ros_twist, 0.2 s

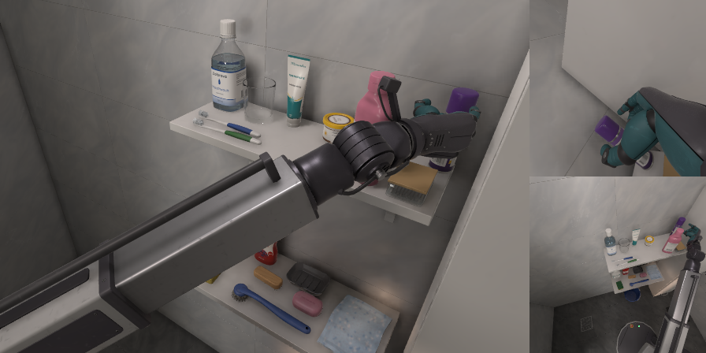R 243 -870 1503, 82 -57 -2, -57 -82 3, 37, tips 15 9 122, 15 86 122, 7 36 87, -9 32 78, -18 32 70. Camera -284 -421 1753, 81 -19 -55, -21 -98 4

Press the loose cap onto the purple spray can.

twist: {linear: {x: -0.129, y: 0.143, z: 0.004}, angular: {x: -0.01, y: 0.01, z: 0.09}}
gripper: {position: 0.037}
thumb: {thumb_x: 0.000, thumb_y: 0.000, thumb_z: 0.000}
index: {index_x: 0.000, index_y: 0.000, index_z: 0.000}
middle: {middle_x: 0.000, middle_y: 0.000, middle_z: 0.000}
ring: {ring_x: 0.000, ring_y: 0.000, ring_z: 0.000}
little: {little_x: 0.000, little_y: 0.000, little_z: 0.000}
